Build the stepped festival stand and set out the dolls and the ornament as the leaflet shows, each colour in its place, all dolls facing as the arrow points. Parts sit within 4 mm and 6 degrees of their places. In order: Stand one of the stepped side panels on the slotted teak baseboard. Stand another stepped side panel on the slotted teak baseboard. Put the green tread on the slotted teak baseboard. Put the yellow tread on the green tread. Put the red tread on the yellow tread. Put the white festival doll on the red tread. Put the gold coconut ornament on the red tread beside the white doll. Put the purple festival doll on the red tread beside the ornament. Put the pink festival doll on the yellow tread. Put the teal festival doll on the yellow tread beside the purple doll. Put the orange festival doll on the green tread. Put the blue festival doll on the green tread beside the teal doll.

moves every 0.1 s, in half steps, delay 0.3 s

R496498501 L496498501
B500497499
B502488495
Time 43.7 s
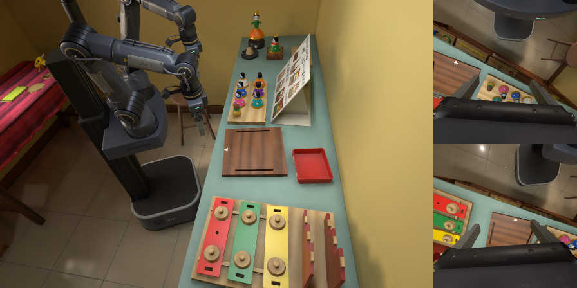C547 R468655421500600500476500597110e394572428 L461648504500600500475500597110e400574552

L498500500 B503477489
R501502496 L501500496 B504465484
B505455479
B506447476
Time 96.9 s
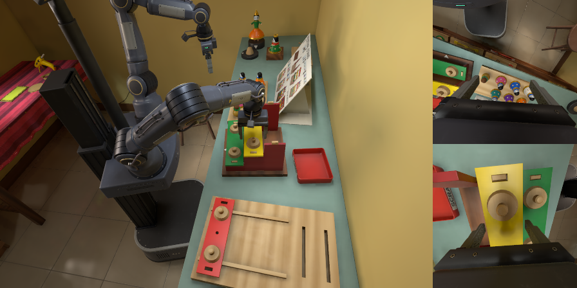C547 R519687432500600500400500508086e471597377 L476652518500600500488500599110e400573524

R463460436500504500500
R454474416500504500500
R451490407500504500500
R452504404500504500500
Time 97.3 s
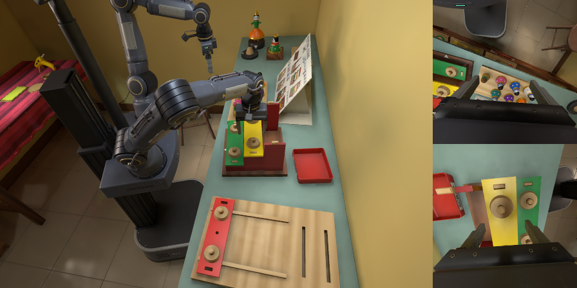C547 R515677426500600500400500509086e462590371 L476652518500600500488500599110e400573524

R454514403501504502500
R455520401499504503500
R458524404498504501500
R460524402500504500500
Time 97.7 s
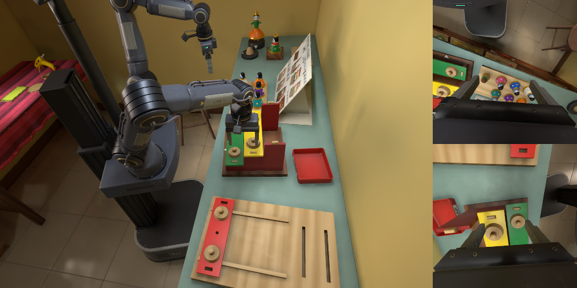C547 R504677402500600501401500512086e446584362 L476652518500600500488500599110e401573524

R462524401500504500500
R462524401498506501500
R460524404
R460524402500504500500
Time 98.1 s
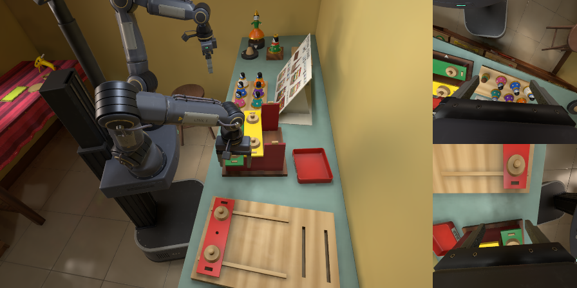C547 R497681384500600501401500515086e434581359 L476652518500600500488500599110e401573524

R460526402500504500500
R460526402500504500500
R460526404498504501500
R463526407498504501500
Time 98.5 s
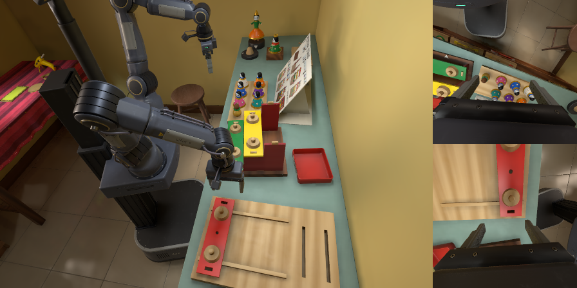C547 R488688360500600501402500518086e427579357 L476652518500600500488500599110e401573524

R466530414500504500500e496514474
R471534431499504498500e499518471
R481540460
R490534482
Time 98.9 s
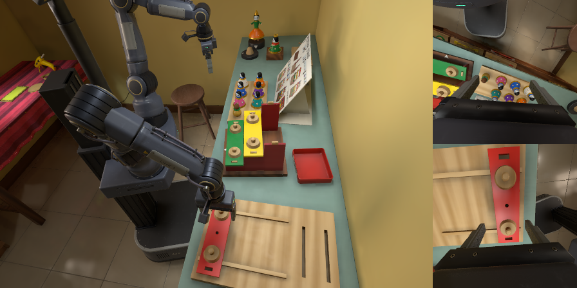C547 R481693341500600500402500521086e426581353 L476652518500600500488500599110e401573524

R496518495
hold
hold
R499510503
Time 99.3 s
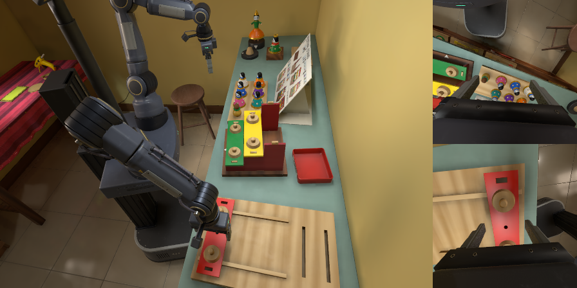C547 R478701333500600501402500522086e427585349 L476652518500600500488500599110e401573524

R499522503
R498534501
R496540501
R496534501
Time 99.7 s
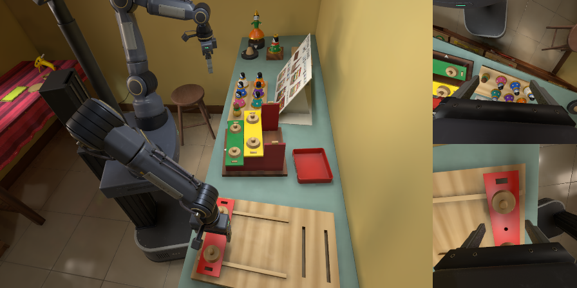C547 R478703334500600500402500522086e429586348 L476652518500600500488500599110e401573524

R498524501
R499512503
hold
hold
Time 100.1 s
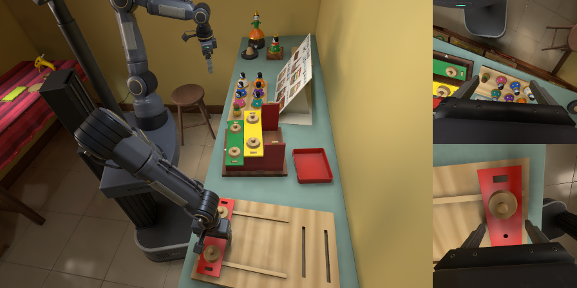C547 R478711334500600500402500522086e432590344 L476652518500600500488500599110e401573524

R498498501500500500476
hold
R498498501
hold
hold
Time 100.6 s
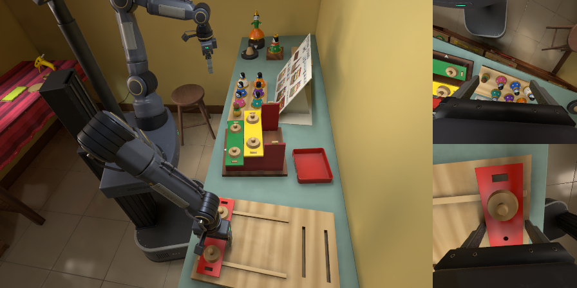C547 R478712334500600500402500522086e433590344 L476652518500600500488500599110e401573524

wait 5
R497498499
hold
hold
hold
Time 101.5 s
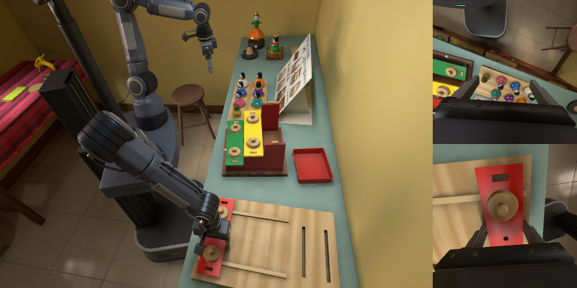C547 R478712334500600500402500522073e433590344 L476652518500600500488500599110e401573524

R498478501
R502454506
R511434522
R525422538
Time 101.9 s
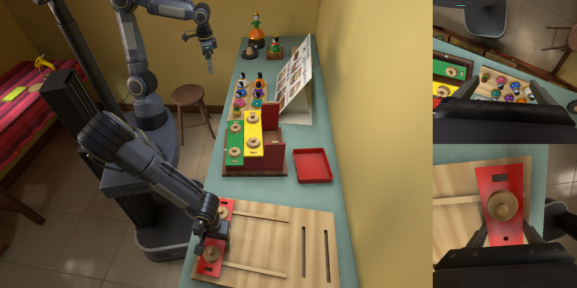C547 R478710333500600500402500522073e432589345 L476652518500600500488500599110e401573524

R539422555500498500500
R545432567500496500500
R547446575500496500500
R549452581500496500500
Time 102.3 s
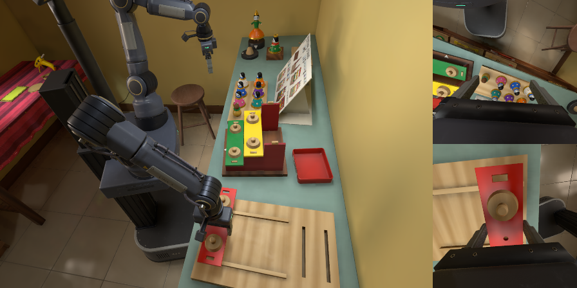C547 R483695341500600500402500522073e427582353 L476652518500600500488500599110e401573524

R550458583500496500500
R551460585502496499500
R551460586502496499500
R551460585500496500500
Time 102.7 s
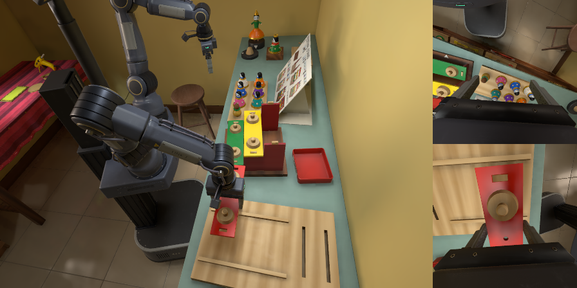C547 R494685358500600499402500519073e430581356 L476652518500600500488500599110e401573524

R553460586500496500500
R551462585502496499500
R551464585502496499500
R551464586500496500500e559522514
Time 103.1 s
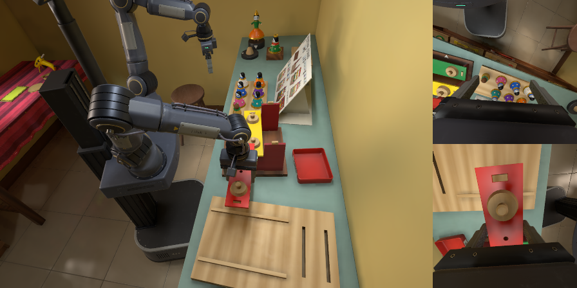C547 R507675379500600500401500516073e438583358 L476652518500600500488500599110e401573524

R553468586500496500500
R553474586499496498500
R552480588501496497500
R552484588502496499500
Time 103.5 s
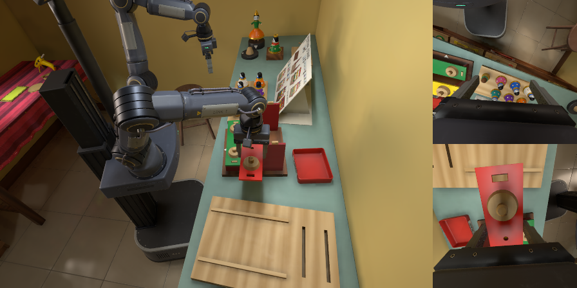C547 R517669395499600500401499513073e451587362 L476652518500600500488500599110e400573524

R554488590500496500500
R554494588499496498500
R547502581501496497500
R539512567
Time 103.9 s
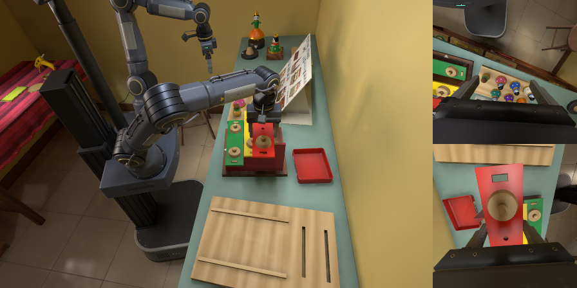C547 R530665417499600500400499510073e465593372 L476652518500600500488500599110e400573524

R524526543500498500500
R511532520
R502522506
hold
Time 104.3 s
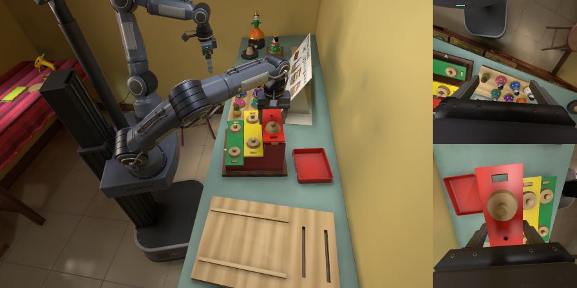C547 R537668429499600499400499508073e475600383 L476652518500600500488500599110e400573524

R497498499
R498498501502500499500
hold
hold
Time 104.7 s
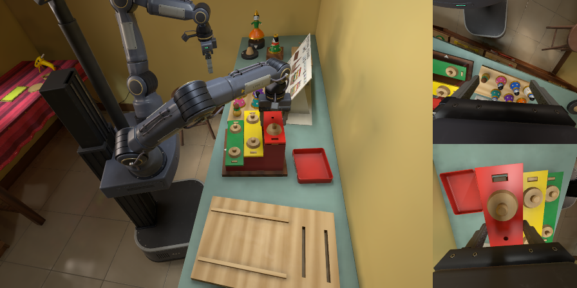C547 R538671430500600499400500508073e476601384 L476652518500600500488500599110e400573524

hold
R497498499
R497502499
R498506501
R498508501499498498500
R497508499
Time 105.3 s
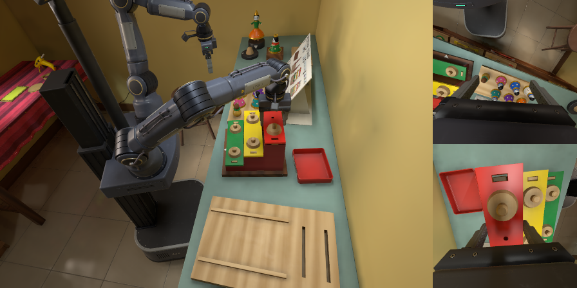C547 R538672430500600500400500508073e476601384 L476652518500600500488500599110e400573524

R497508499
R496510499
R496510501
R496506499
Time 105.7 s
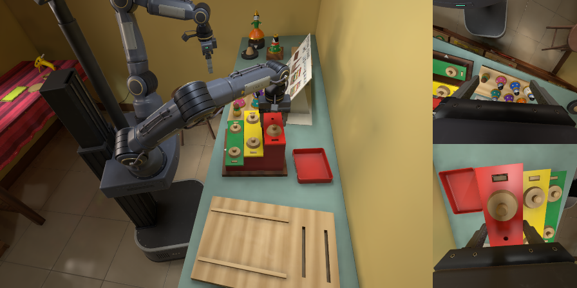C547 R538674430501600500400501507073e476602383 L476652518500600500488500599110e400573524

R497504499
hold
hold
hold
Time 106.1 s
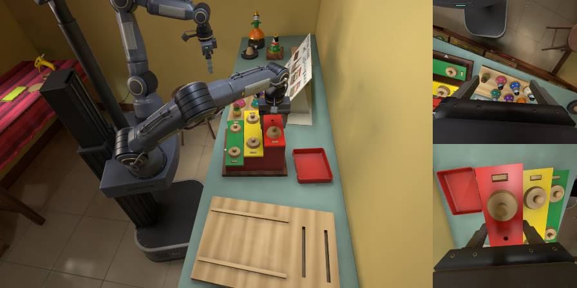C547 R538676430501600500400501507073e476602383 L476652518500600500488500599110e400573524

R497502499500500500513
hold
hold
hold
R497498499
